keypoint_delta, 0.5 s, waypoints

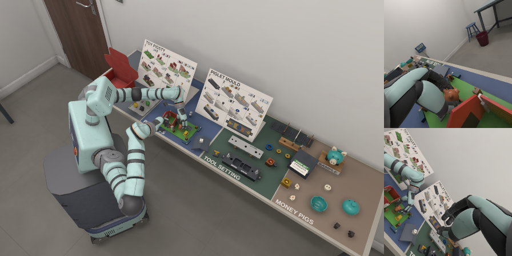R -111 1088 824, 36 91 22, 49 -38 78, 13, tips 12 26 105, 18 52 105, 3 53 105. L -41 1375 1057, -12 97 -22, -57 12 81, 23, tips 13 -21 104, 18 -56 105, 4 -57 105. Base. Camera 1420, 2 80 60, 100 -2 0

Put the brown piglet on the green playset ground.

R500500500498502496502498503t500500500i500500500m500501500 L506502480498499522481510546t502478493i500514496m500507498 B500500500
